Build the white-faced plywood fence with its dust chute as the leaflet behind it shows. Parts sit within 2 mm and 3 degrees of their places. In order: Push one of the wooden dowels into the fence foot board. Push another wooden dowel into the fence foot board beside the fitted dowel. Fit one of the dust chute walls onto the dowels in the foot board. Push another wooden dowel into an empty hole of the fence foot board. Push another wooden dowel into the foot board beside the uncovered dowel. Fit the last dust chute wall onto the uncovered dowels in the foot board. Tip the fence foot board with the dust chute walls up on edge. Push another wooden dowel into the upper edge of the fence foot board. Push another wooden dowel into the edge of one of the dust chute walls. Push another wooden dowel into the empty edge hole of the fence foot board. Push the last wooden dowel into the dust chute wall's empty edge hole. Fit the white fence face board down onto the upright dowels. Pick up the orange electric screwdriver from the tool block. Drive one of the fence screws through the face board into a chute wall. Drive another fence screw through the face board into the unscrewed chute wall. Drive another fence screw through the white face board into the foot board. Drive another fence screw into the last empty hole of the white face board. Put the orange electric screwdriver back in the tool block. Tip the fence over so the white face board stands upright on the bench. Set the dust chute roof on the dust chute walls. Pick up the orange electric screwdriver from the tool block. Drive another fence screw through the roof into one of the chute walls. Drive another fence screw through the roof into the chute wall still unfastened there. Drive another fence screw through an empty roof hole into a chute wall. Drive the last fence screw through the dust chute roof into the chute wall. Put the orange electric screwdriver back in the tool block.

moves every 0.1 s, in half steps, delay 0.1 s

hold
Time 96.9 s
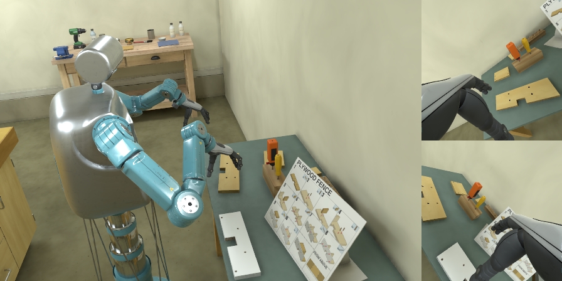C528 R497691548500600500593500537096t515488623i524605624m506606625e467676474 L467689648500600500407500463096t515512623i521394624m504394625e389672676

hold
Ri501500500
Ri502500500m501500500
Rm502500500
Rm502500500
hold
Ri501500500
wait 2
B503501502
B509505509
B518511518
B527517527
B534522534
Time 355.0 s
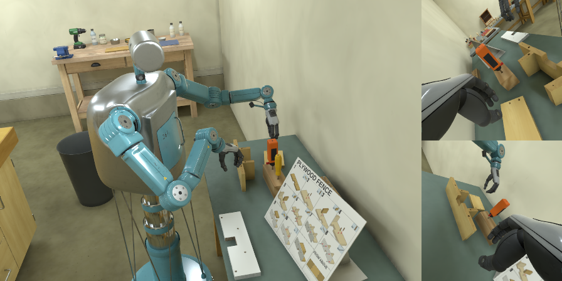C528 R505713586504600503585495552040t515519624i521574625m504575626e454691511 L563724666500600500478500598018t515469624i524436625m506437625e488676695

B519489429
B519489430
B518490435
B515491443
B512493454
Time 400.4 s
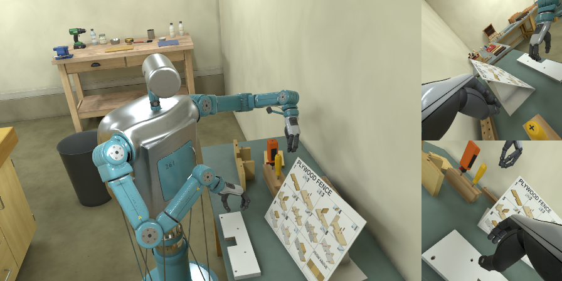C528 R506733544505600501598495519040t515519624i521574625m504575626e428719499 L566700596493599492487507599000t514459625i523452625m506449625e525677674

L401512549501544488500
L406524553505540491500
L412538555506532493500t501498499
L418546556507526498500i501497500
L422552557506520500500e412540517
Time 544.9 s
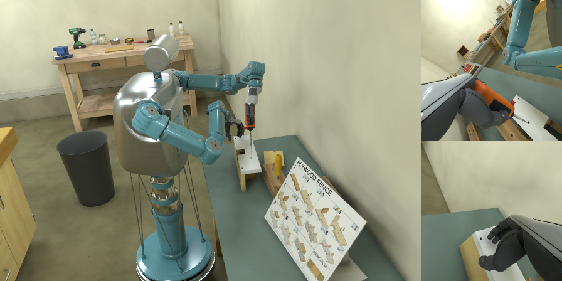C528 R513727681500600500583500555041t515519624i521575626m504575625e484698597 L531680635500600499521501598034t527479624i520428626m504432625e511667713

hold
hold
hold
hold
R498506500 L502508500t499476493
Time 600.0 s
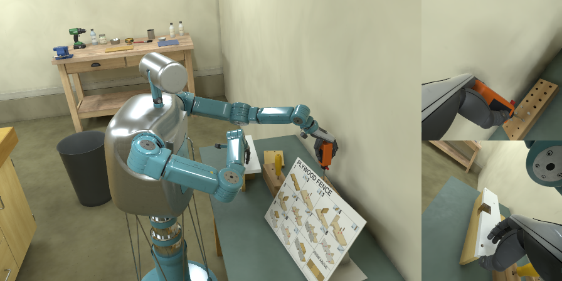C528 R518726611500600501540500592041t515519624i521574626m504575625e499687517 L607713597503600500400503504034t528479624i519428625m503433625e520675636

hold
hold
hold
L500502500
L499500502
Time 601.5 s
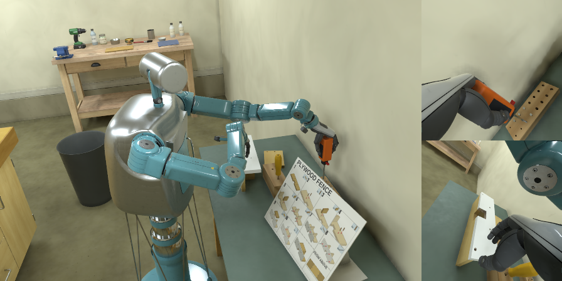C528 R519717611500600501540499592041t515519624i521574626m504575625e501682517 L607705597502600500400502503034t528479624i519428626m503433625e520672636

L493450500500512500500
L487456502500524500500
L481466505500536500500e501496538
L476470505500542500500e499500541
L474472505500546500500e499500537
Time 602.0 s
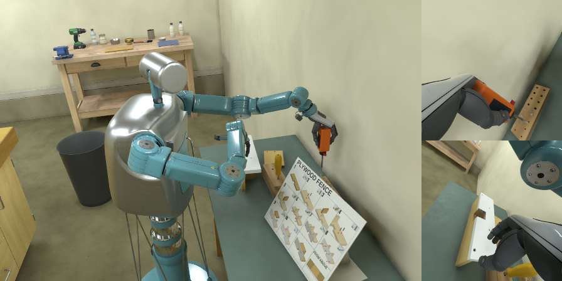C528 R518716611500600501540500592041t515519624i521574626m504575625e501681518 L604694598502600500403502523034t528479624i519428626m503433625e521668641

L473472502500546500500e499498530
L475472504499546502500
L476474502499542502500
L485482502500526500500
hold
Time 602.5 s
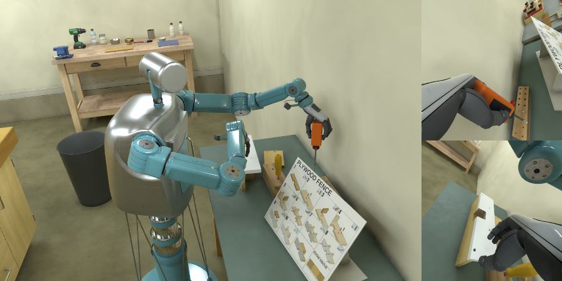C528 R518716611500600501540500592041t515519624i521574626m504575625e501681517 L597688598502600499419502559034t528479624i519428626m503433625e521668648

hold
hold
B499503498
B496510494
B492521489
B487532483
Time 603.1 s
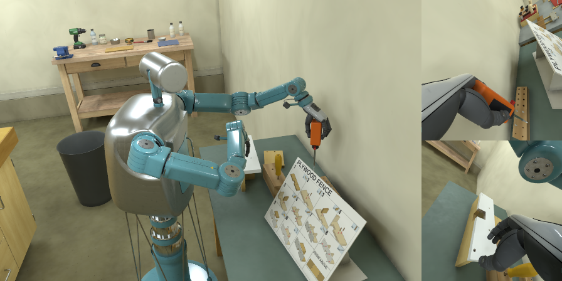C528 R518716612500600501540499591041t515519624i521574626m504575625e500681519 L597688598502600499421502561034t528479624i519428626m503433625e521667650

B484541478
B481549474
B479554471
B478558468
B478559468
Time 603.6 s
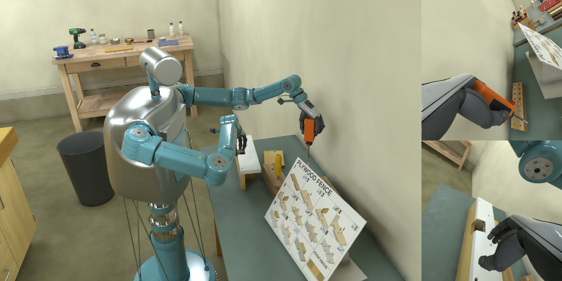C528 R515716629500600501548499588041t515519624i521574626m504575625e489681537 L592688608502600499426502568034t528479624i519428626m503433625e521667666

B478558468
B479555470
B481550473
B484542477
B487534481
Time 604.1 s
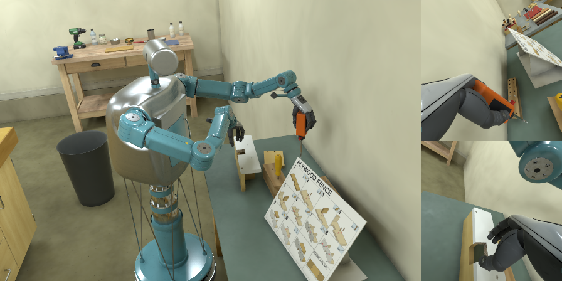C528 R513716651500600500558500581041t515519624i521574626m504575625e476681563 L587688622502600498435502576034t528479624i519428626m503433625e524667687

B491524486
B495514492
hold
hold
hold
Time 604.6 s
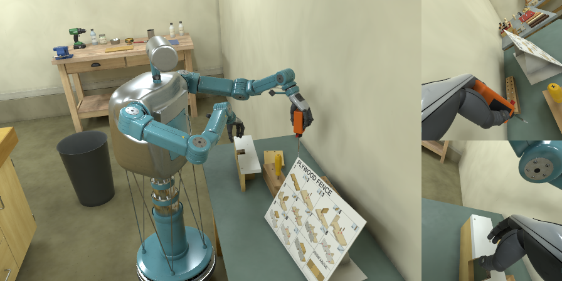C528 R513716659500600500562500578041t515519624i521574626m504575625e473681573 L586688626502600498439502579034t528479624i519428626m503433625e525667694

hold
hold
hold
hold
R506508487500520500500 L471490494500516500500
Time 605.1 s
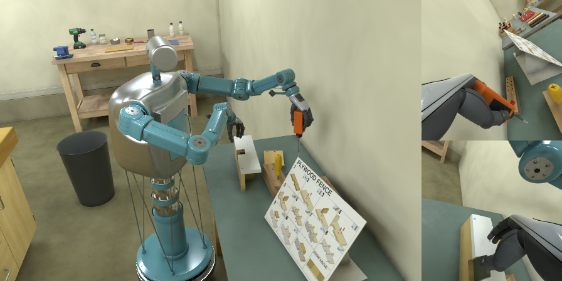C528 R513716658500600501562500578041t515519624i521574626m504575625e473681572 L586688626502600498438502579034t528479624i519428626m503433625e525667694

R513516475500538500500 L441482489500532500500
R515518469500548500500 L421476486500544500500
R515520469500550500500 L411474483500548500500
R515520469500548500500 L407472482499552502500
R515520469500548500500 L405474483499554502500
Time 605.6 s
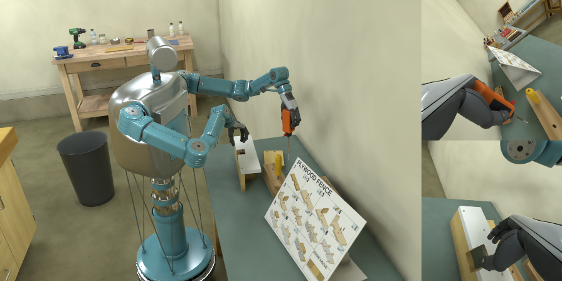C528 R516720653500600501584500555041t515519624i521574626m504575625e471685571 L571683623502600498463503593034t528479624i519428626m503433625e525670697

R517518469498548499500 L405476482499554502500
R517518469498548499500 L405480482499552502500
R517518469500548500500 L407482482501552502500
R515518471500544500500e499510510 L407484482502554501500
R507512481500528500500 L407486482500554500500
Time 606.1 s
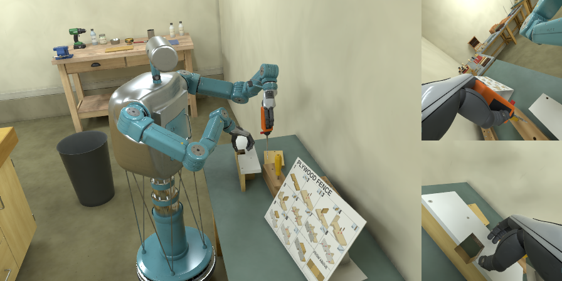C528 R521725644500600500599500514041t515519624i521574626m504575625e469690573 L546678619500600497510503599034t528479624i519428626m503433625e524672694

L407488482499552502500e498492479
L407492482499552502500e499486483
L415498484499550502500e501480488
L443514488501534502500e499492496
L474524495
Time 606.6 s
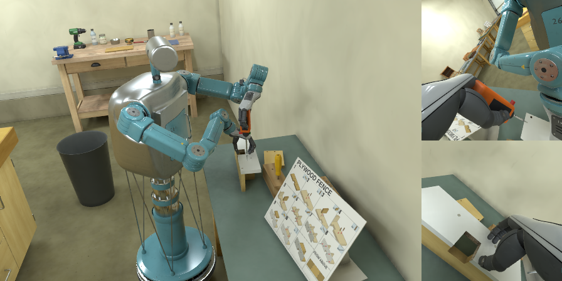C528 R522727642500600501600500501041t515519624i521574626m504575625e469690574 L522676614499600497555503584034t528479624i519428626m503433625e524670689

L490524497500504500500
L496516499500502500500
L498508499
hold
hold
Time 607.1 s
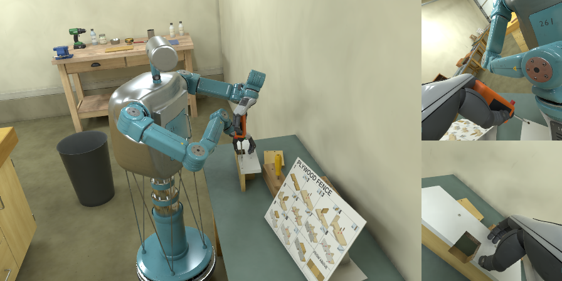C528 R522727642500600500600500502041t515519624i521574626m504575625e469690574 L519681613499600498560502580034t528479624i519428626m503433625e523672689

hold
hold
R502506501498500499500 L500506500
R504510499 L500512500
R502514501 L500512500
R500514500 L498508499
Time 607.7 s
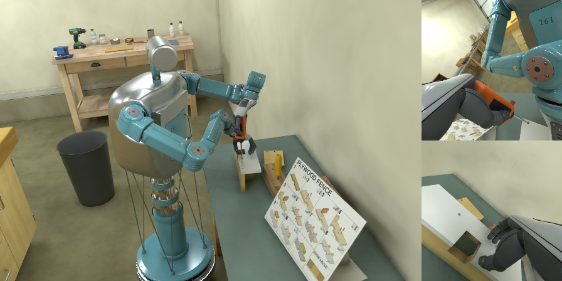C528 R522728642500600500600500502041t515519624i521574626m504575625e469690574 L519683613499600498560502580034t528479624i519428626m503433625e523673690

R498512499 L498508499
R500512500 L500508500
R500512500 L502512501
R498514499 L502518501
R498514499499502502500i500501500 L502520501
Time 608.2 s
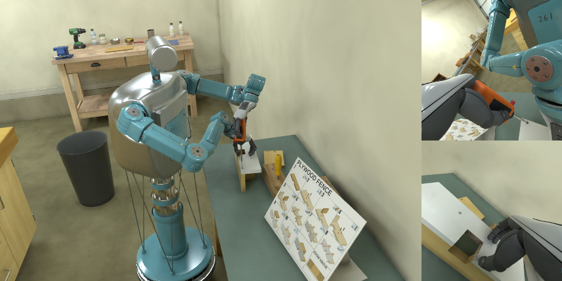C528 R522730642501600500600499502041t515518624i521574625m504575625e468691574 L519686613499600498560502580034t528479624i519428626m503433625e523675690

Rt501502500 L500520500
L500516500
L501510502
Rt502503500 L503508503
L503514503
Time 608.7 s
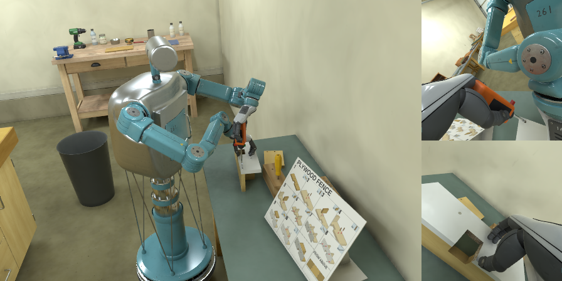C528 R522730642501600500600499501042t514518624i521574625m504575625e468692574 L518690613499600498560502580034t528479624i519428625m503433625e522678691

Rt502503500m500499501 L504518501
Rt502503500 L504522501
hold
Rt502504500 L501522502t490477494i502517496m501506498
hold
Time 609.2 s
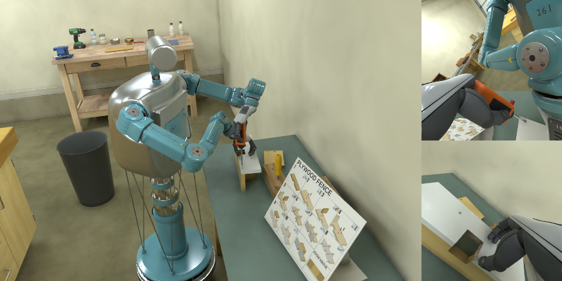C528 R522730642502600500600498501042t514518625i521574625m504575625e468692574 L519691613499600497560503580034t528479624i519428625m503433624e522678692

Ri501501500
Rt503504499
L504520501502502501500
Rm499498500 L504520501t495462486i499526491m500512496
L504520501t497453479i499533487m501516494
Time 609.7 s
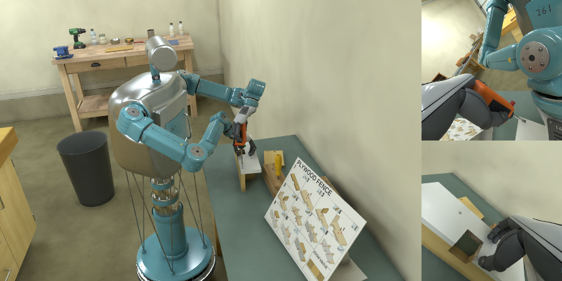C528 R522730642502600500600498501042t515518624i522575625m504575625e468692575 L519691613499600497560503580035t525480624i521428626m504432625e522678692

Rt502505500 L504522501t497452478i500534486
R501514498i500500501 Lm501516494
L501522502
Ri499500501 L504522501
Rm500498500 L504522499
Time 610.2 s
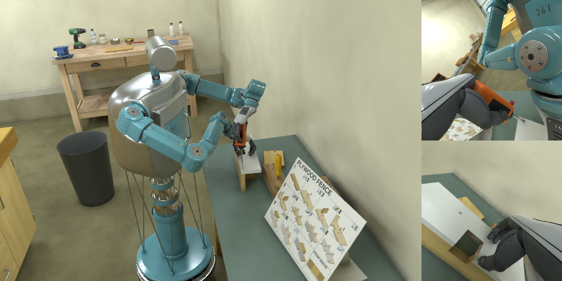C528 R522730642502600500600498501041t515519624i522575626m503575625e468692575 L518692614498600497560503580033t525478624i517429625m504433624e522679692

Rm501498500 L504524499
Rt503505500
L504524499
L504524499
Rt503506499i500500499 L504524501
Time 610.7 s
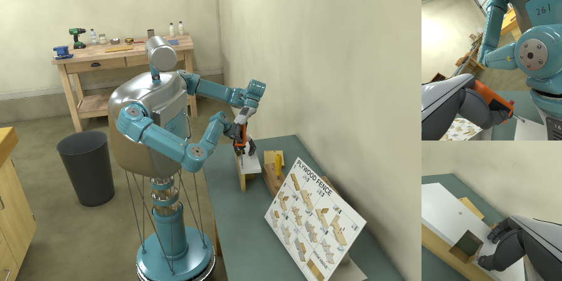C528 R522730642502600500600498501041t515519625i521574626m504575626e468692574 L519692614498600498560503580033t526478624i517429625m504433624e522679692

L504526501
hold
L504526499
Rt502506499
L502526499
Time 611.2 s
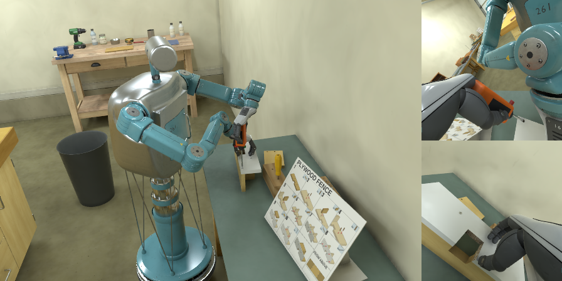C528 R522730642501600500600499501041t515519624i521574625m504575625e468691575 L519693614498600497560503580033t526478624i517429625m504433624e522679692

Rm500497500 L502526501
L504526501
Ri500500501 L504528499
hold
hold
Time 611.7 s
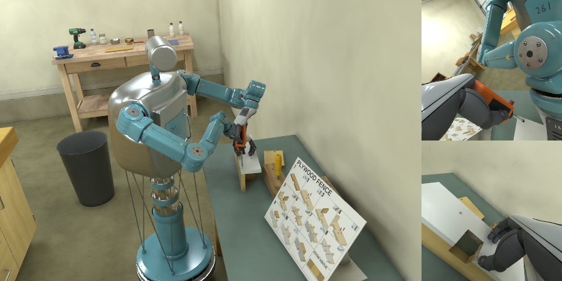C528 R522730642501600500600499501041t515519624i521574625m504575625e468691575 L519693614498600497560503580033t526478624i517429625m504433624e522679692

L504528501
L504528501
hold
Rm499497500 L504528499
L504528499
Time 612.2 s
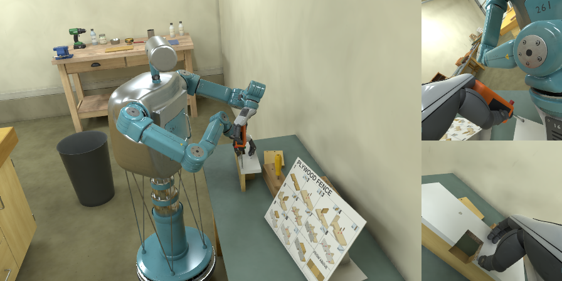C528 R522730642502600500600498501041t515519624i521574626m504575625e468692574 L518694614499600497560503580033t526478624i517429625m504433624e522680692

hold
Rt502507500 L504528501
Ri500501500m500497499
hold
Rt501507499m500496499
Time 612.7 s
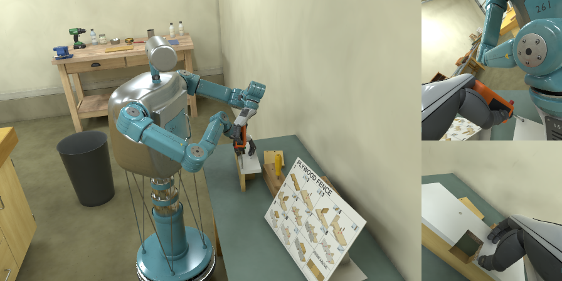C528 R522730642502600500600498501041t515519625i521574626m504575626e468692574 L519694614499600497560503580032t527478624i517429625m504433624e522680693

hold
Rt501506499
Ri501500499 L504526499
L504530499
L502532501
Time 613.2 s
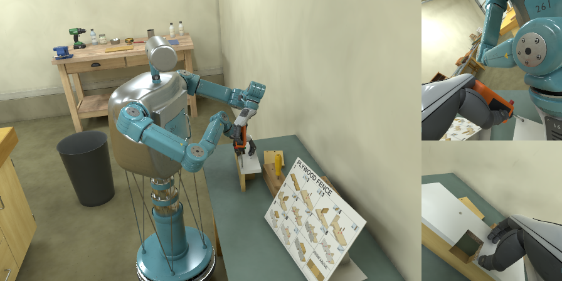C528 R522730642501600500600499501041t515519625i521574625m504575625e468692575 L519694614498600497560503580032t527478624i517429625m504433624e522680693

Rm500495499 L502532501
Ri499500501
L504532499
hold
L504532501
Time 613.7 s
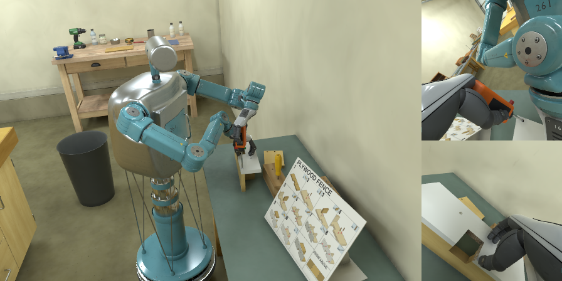C528 R522730642501600500600499501041t515519624i521574625m504575625e468691575 L518695614499600497559503580032t527478624i516429625m504433624e522680693

L504532501
L504532501
Rm501494499
L504532499
L504532499
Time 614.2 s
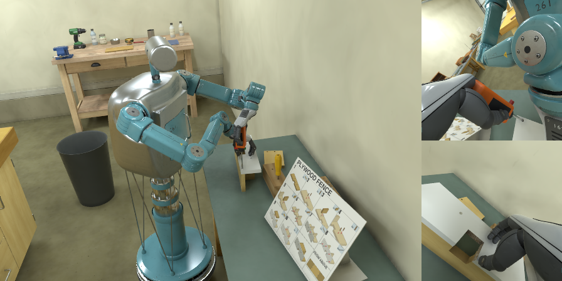C528 R522730642501600500600499501041t515519624i521574625m504575625e468692575 L518695614499600497559503580032t527478624i516429625m504433624e522681693

L504532501
L504532501
L504532501
Rm500494499
L504532501
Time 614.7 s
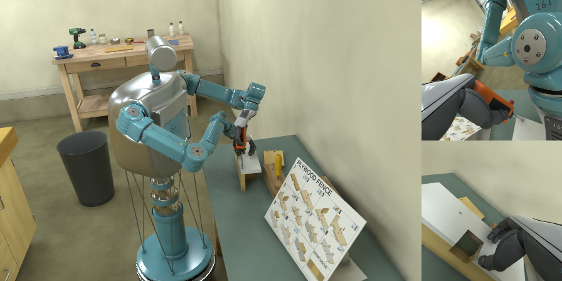C528 R522730642501600500600499501041t515519624i521574625m504575625e468692575 L519695613499600497559503580032t527478624i516429625m504433624e521681693

L504534501
hold
hold
Rm500493499
L504534501
